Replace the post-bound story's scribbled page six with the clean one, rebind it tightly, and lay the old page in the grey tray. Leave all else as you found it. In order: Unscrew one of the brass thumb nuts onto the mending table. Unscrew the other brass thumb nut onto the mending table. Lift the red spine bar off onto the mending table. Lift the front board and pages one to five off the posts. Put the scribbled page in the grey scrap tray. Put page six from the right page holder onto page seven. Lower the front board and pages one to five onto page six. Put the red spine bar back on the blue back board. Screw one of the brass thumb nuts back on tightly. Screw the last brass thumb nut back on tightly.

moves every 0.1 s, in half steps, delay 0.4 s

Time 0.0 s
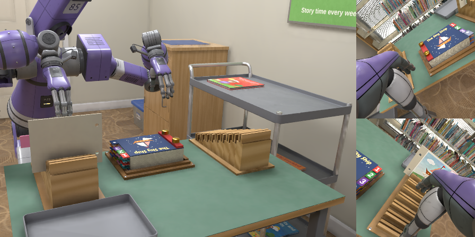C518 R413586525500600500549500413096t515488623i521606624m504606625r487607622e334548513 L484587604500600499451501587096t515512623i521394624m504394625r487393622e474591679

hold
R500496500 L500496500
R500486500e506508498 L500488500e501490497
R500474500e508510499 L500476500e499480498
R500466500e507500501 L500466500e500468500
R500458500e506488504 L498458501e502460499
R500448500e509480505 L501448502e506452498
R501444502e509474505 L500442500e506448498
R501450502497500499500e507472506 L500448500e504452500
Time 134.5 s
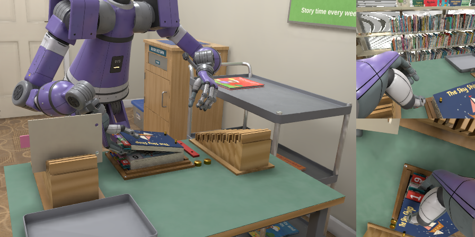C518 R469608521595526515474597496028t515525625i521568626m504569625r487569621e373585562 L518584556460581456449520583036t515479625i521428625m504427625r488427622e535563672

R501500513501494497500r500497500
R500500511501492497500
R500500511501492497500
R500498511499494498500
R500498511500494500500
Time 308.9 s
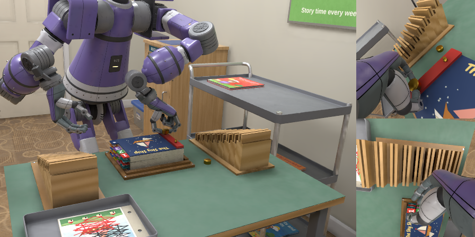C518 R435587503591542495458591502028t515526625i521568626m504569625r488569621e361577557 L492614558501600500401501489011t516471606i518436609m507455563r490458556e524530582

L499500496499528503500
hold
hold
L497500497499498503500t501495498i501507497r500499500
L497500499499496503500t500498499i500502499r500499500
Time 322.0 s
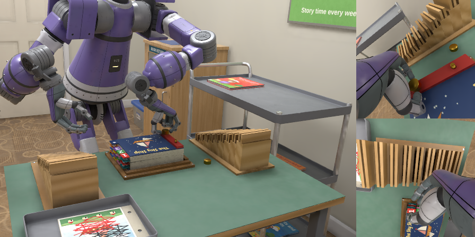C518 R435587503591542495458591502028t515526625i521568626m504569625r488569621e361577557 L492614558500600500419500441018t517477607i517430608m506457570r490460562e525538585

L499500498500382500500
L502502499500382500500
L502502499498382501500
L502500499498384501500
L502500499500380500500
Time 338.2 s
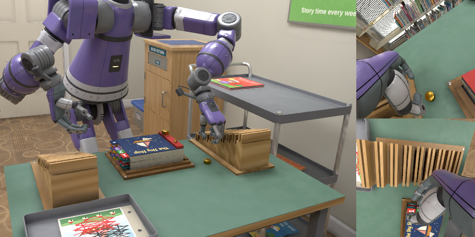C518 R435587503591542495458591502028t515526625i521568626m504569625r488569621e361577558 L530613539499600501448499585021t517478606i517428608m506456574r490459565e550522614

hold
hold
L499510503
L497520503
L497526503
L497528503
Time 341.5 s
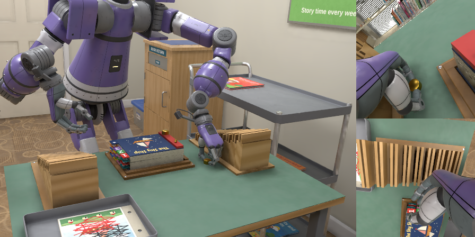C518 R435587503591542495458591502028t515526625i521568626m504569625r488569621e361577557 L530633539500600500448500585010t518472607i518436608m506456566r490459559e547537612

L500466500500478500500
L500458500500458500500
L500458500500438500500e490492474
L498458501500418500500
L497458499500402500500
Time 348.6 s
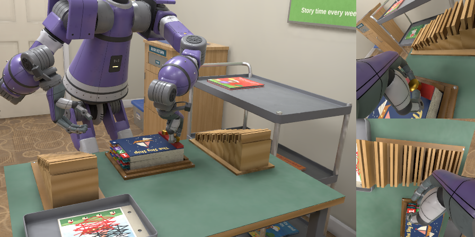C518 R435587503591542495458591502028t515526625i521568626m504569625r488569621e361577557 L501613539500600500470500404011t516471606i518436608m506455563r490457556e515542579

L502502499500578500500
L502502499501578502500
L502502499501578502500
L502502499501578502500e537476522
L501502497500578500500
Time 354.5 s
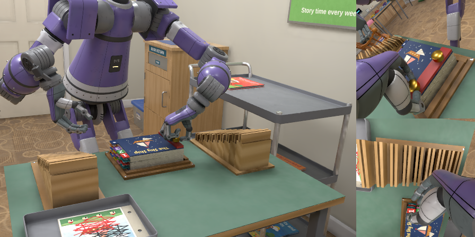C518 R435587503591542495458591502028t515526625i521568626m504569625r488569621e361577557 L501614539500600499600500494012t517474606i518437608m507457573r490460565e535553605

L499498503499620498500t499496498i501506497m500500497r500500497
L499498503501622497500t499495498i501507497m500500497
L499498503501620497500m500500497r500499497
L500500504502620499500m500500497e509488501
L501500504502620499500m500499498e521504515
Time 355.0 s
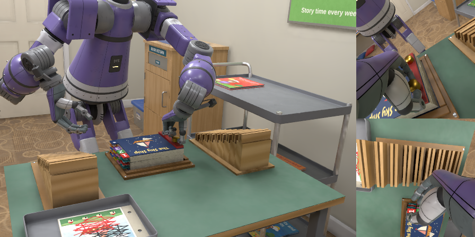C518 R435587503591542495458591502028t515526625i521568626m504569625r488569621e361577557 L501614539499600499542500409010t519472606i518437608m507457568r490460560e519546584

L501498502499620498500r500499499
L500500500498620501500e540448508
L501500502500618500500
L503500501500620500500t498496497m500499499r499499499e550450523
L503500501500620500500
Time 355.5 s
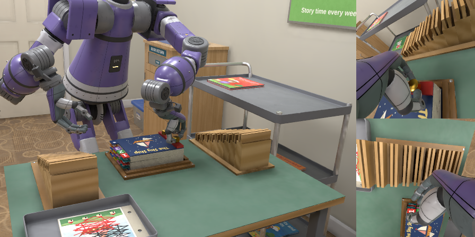C518 R435587503591542495458591502028t515526625i521568626m504569625r488569621e361577557 L502614539500600500437500422010t519472607i518437608m507456564r490459557e517543581

L503500501501618502500e563470550
L503500501501610502500
L501498502500568500500
L501498502500526500500
hold
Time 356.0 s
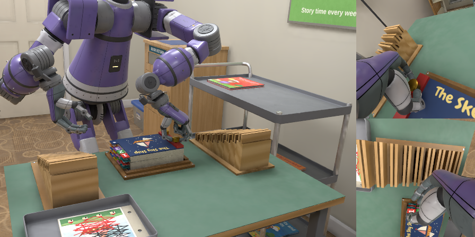C518 R435587503591542495458591502028t515526625i521568626m504569625r488569621e361577557 L502614539500600500403501523011t519471606i518437608m507455563r489457556e529530586

hold
Lt498498499i501506497
L500498500498496501500t499499499i500502499
Lt500501500i500499500
L500500500500488500500t500501500i500499500
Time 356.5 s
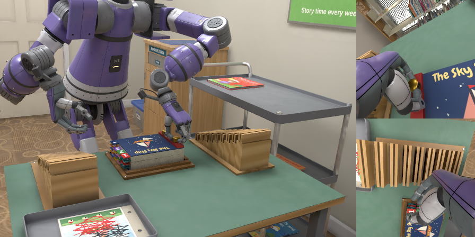C518 R435587503591542495458591502028t515526625i521568626m504569625r488569621e361577557 L502614539501600501427500569010t519471606i518436608m507455563r489457556e537526593

L500500500500448500500t500502500i500499500
L500500500498406501500t500503500i500498500
L498500501498386501500t499505500i499495500m500501502r500501502
L496500501500378500500m500501505r500501505
L496502501502380499500t499501499i500497499m500501506r501502507
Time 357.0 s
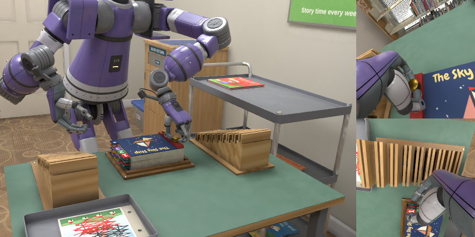C518 R435587503591542495458591502028t515526625i521568626m504569625r488569621e361577557 L502614539501600500424500565013t519472607i517434608m507455563r489457556e536527592

L496500500500384500500i500500499m500500506r501502506
L497500499500382500500m500500506r500501505
L498500501500380500500m500500505
L498502501500382500500r500500502
L499502498499380498500e484504491
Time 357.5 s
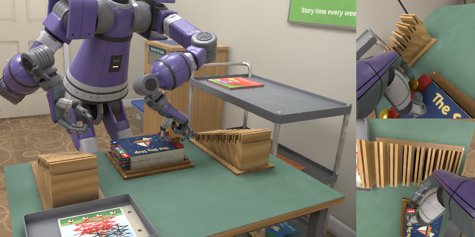C518 R435587503591542495458591502028t515526625i521568626m504569625r488569621e361577557 L502614539500600500404500471020t517477607i517430608m507456567r490459560e524540584

L501500497499382498500m500500501r500500501e501492497
L501498497497382499500e523490510
L501500497498380501500
L504502499500382500500
L504502499500382500500
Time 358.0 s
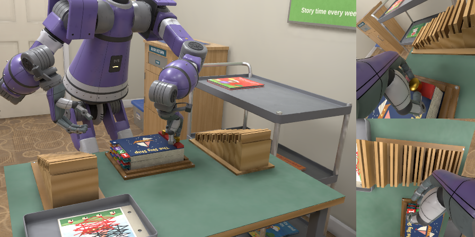C518 R435587503591542495458591502028t515526625i521568626m504569625r488569621e361577557 L501614539500600500483500401018t517476606i517430607m507456574r490460565e514547581

L504500499498380501500
L504500499498382501500
L503500501498390501500
L500498500498428501500e542510567
hold
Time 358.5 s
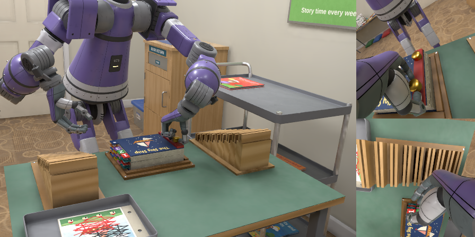C518 R435587503591542495458591502028t515526625i521568626m504569625r488569621e361577558 L501614539501600500573500432018t517476606i517430607m507456574r490460566e525549590

L500500500498498501500
hold
Lt500498500i500503500
Lt500495500i501505500
hold
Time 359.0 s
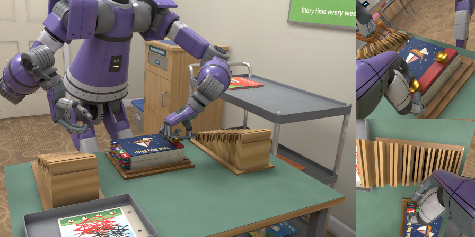C518 R435587503591542495458591502028t515526625i521568626m504569625r488569621e361577558 L501614538500600500599500512018t517476606i517430607m507456574r490460566e538553608

L500500500500502500500t500498500i501505500
L499500498500504500500t499502500i500505500
Lt500501500i500501500
L500500500500510500500t500497499i500502498m500500499r500500499
L501502502499550498500t501492498i501504497m500500497r500500497
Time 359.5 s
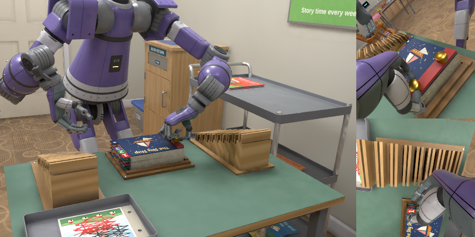C518 R435587503591542495458591502028t515526625i521568626m504569625r488569621e361577557 L502614539500600500599500512013t517474606i518434607m507456574r490460566e538553609

L498502501499594498500i501506497
L497500499500616500500t500493498i501508497m500500497r500500497
L496498500502620499500m500500497r500500497
L496498501501624497500t499493498m500500497
L498498501501622497500m500500497r500499497
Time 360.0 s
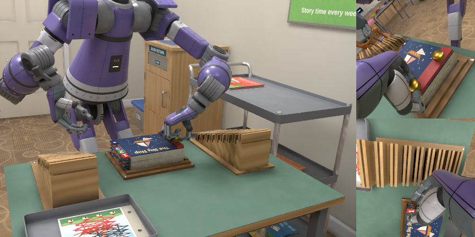C518 R435587503591542495458591502028t515526625i521568626m504569625r488569621e361577557 L502614539500600500600500495012t518473606i518436607m507456573r490460565e536552605

L499498503502622499500m500500497r500499497
L499500503502622499500
L499500503502622499500m500500497r500499497
L501500502499622498500e507490501
L501500502500622500500e521506515
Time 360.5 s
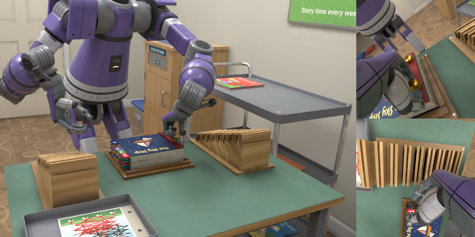C518 R435587503591542495458591502028t515526625i521568626m504569625r488569621e361577557 L501614539500600499542499409010t519472606i518436607m507456568r490459560e519546583

L500500500500620500500m500499498r500499499
L502500499499620498500e539462512
L502500499499618498500
L503500501502618499500e551458525
L503500501502618499500
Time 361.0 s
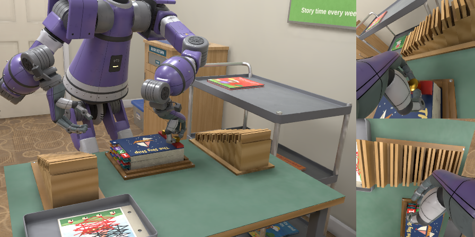C518 R435587503591542495458591502028t515526625i521568626m504569625r488569621e361577558 L502614539500600499446499416010t518471606i518436608m507456565r490458556e517543581

L502500499500618500500
L502500499501612502500e561470555
L502500499501570502500
L500500500500526500500
hold
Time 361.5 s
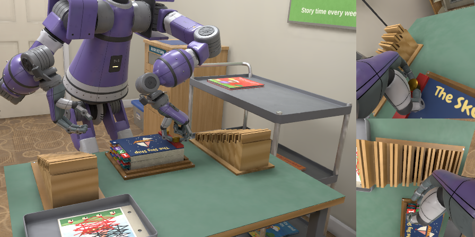C518 R435587503591542495458591502028t515526625i521568626m504569625r488569621e361577558 L502614539500600500402500522010t518471606i518436608m507455563r490457556e530532587

L500500500t498496498
Lt499497498i501506498
L500500500500498500500t500499499i500502499
L500500500500496500500t500501500i500499500
L502500499500496500500t500502500i500499500
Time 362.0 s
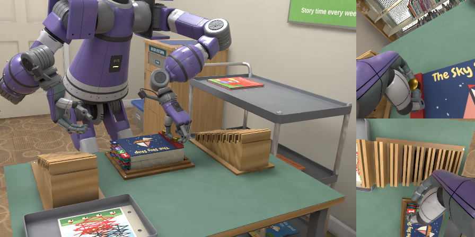C518 R435587503591542495458591502028t515526625i521568626m504569625r488569621e361577557 L502614539501600500428500569010t518471606i518436608m507455563r490457556e538528594

L502500499500488500500t500502500i500499500
L500500500500448500500t500503500i500498500
L500500500498406501500t499504500i499496499
L498500501500386500500t499504500
L496500501500380500500t499501500m500501505r500502504
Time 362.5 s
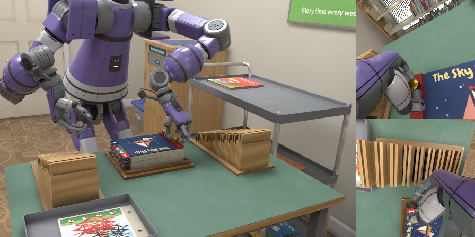C518 R435587503591542495458591502028t515526625i521568626m504569625r488569621e361577557 L502614539500600500425500567013t518473607i517434608m507455563r490457556e537528594

L496502501500378500500i500499500m500501506r500501505e440536464
L498502501500380500500m500500506r500500506
L497498499500380500500m500500506r500501506
L496500500500382500500m500501505
L497500499502382499500r500501503
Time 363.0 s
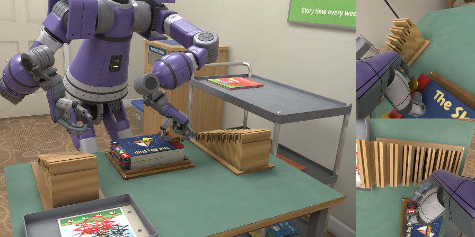C518 R435587503591542495458591502028t515526625i521568626m504569625r488569621e361577557 L502614539499600499400499494019t517477607i517430607m507455564r490458556e527539587

L500502500502380499500m500500502e482506492
L502502499499384498500r500500501e504492499
L503500497497382499500
L503500497498380501500
L502502499500382500500
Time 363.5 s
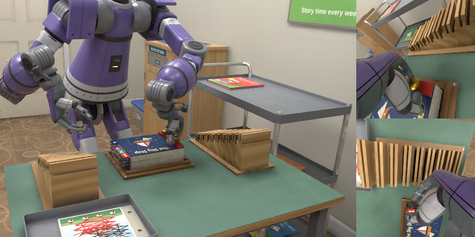C518 R435587503591542495458591502028t515526625i521568626m504569625r488569621e361577557 L501614539499600500473500404018t517476607i517430607m507457573r490459565e515547581

L502500499500382500500
L502500499500378500500
L504500499498380501500
L504500499498388501500
L502498499498432501500
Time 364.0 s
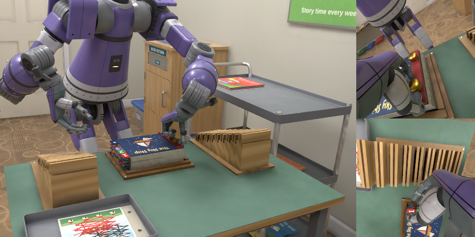C518 R435587503591542495458591502028t515526625i521568626m504569625r488569621e361577558 L501614539500600500573500431018t517476607i517430607m507456574r490459566e521549587

L500498500498476501500
hold
hold
hold
hold
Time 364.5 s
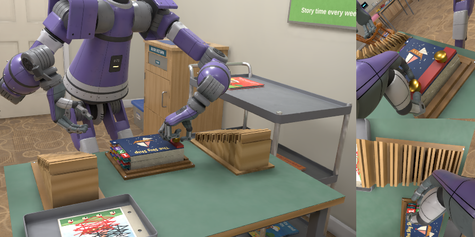C518 R435587503591542495458591502028t515526625i521568626m504569625r488569621e361577558 L501614538500600500599500512018t517476607i517430607m507456574r490459566e536555608

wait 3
Lt500495500i500504501
hold
L500500500500502500500i501505500
Lt500502500i501505500
L499500498500504500500i501505500
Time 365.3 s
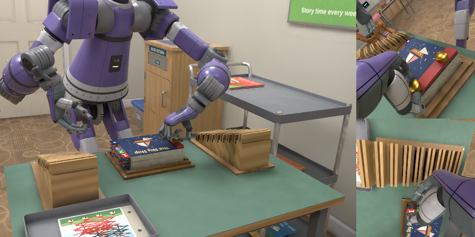C518 R435587503591542495458591502028t515526625i521568626m504569625r488569621e361577557 L501614538500600500599500512018t517476607i517430607m507456574r490459566e537556609

L499500498500512500500i500505500
L500500500499550498500t500497499i500502499
L501500502499594498500t501494498i501504497m500500497r500500498
L499500503502614499500t501491497i502507496r500500497
L499500503502618499500t500494498m500500497
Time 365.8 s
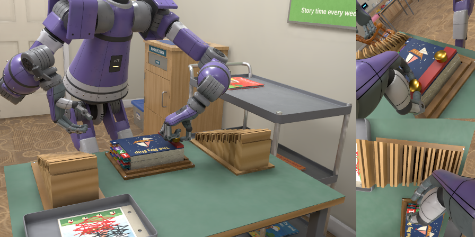C518 R435587503591542495458591502028t515526625i521568626m504569625r488569621e361577557 L501614538500600500600500509014t517475607i518437608m507456574r490459566e536556609

L499500503500622500500t500493497i501509496m500500497r500500497
L499498503500622500500m500500497r500500497
L501498502499618498500m500500497
L501498502499620498500m500500497r500499497
L503498501502620499500
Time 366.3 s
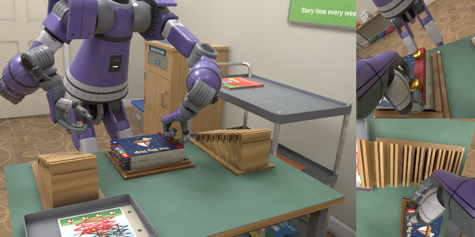C518 R435587503591542495458591502028t515526625i521568626m504569625r488569621e361577557 L501614539500600500569500427011t517472606i518437608m507456571r490459563e525550590

L503500501502620499500m500500497r500499497
L503500501500620500500e522498513
L502498499500620500500m500500497r500499498
L503498497500618500500e540452508
L503500497500618500500
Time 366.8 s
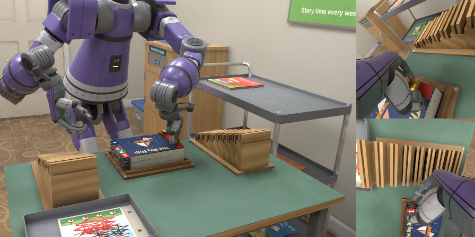C518 R435587503591542495458591502028t515526625i521568626m504569625r488569621e361577557 L501614539500600500466500406010t517471607i518436608m507456566r490458558e515544580

L502500499501616502500e550452523
L502498499501618502500
L501498497501620502500e562468548
L501498497503612501500
L499498498500570500500
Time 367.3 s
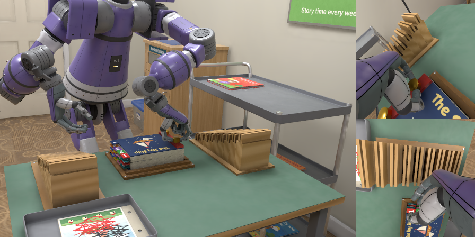C518 R435587503591542495458591502028t515526625i521568626m504569625r488569621e361577558 L502614539501600499401501489010t517471606i518436608m507456563r490457556e524536583

L497498499500524500500
hold
hold
Lt500496498i501507497m500499500
L497498499498496501500t500499499i500503499
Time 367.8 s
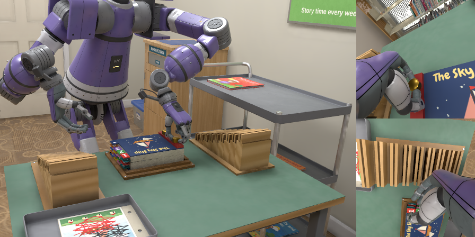C518 R435587503591542495458591502028t515526625i521568626m504569625r488569621e361577557 L502614539501600500427501568010t517471607i518436608m507456563r490457556e537527593

L497498499500494500500t500501500i500499500m500501500
L498500501501486502500t500502500i500499500m500501500
L500500500501446502500t500502500i500499500
L500500500500404500500t500503500i500498500
L498500501499382498500t500505500i500495499m500500502r500501501
L496502501499380498500t500505500m500500506r500501505
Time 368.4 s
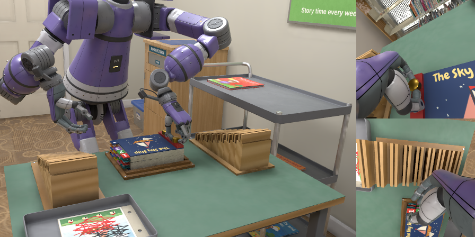C518 R435587503591542495458591502028t515526625i521568626m504569625r488569621e361577557 L502614539500600500426500567012t517472607i517434609m507456563r490457556e537527593

L497502503502378499500t500501499m500500507r500502506
L496500501502380499500m500500506r500502506
L496500500500380500500t500498500m499500505r500501505
L497500499500380500500t500499500i500501500m499500504
L500502500500382500500r500500502
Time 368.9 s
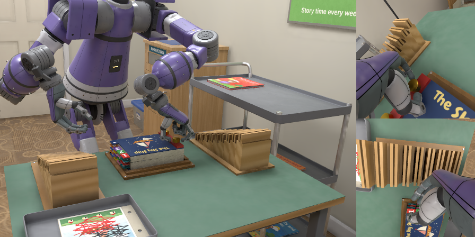C518 R435587503591542495458591502028t515526625i521568626m504569625r488569621e361577557 L502614539500600499400500494019t517478607i517430608m507457565r490458558e527538586

L500502500500384500500e484504493
L500500500500380500500r500500501e502492499
L501498497499382498500e523490508
L501500497499382498500
L503500497498382501500
